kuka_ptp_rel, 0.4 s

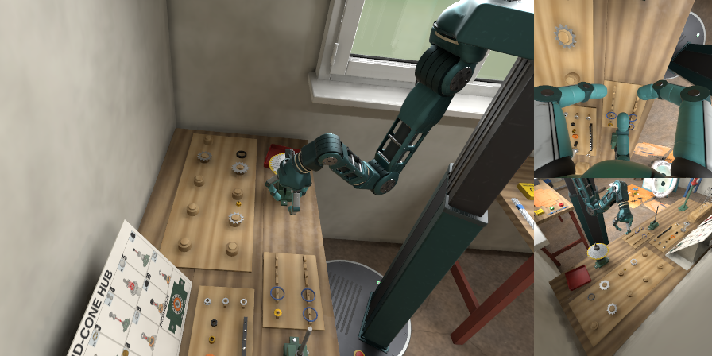R joints -49 5 126 -28 -99 -148, 338 221 182, 1 -1 -100, -100 -8 -1, 47, tips 0 -34 140, 27 16 137, -27 16 137. Torso joints 728. Base. Camera 148 937 914, 27 -70 -66, -89 -44 11

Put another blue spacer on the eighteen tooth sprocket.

PTP_REL {A1 -11.55, A2 2.86, A3 -13.47, A4 -0.48, A5 8.84, A6 5.80}
GRIP(46.8)
SET_thumb({thumb_x 0.0, thumb_y -0.1, thumb_z -4.9})
SET_index({index_x 1.8, index_y 1.3, index_z 0.0})
SET_middle({middle_x -1.6, middle_y 1.2, middle_z 0.0})
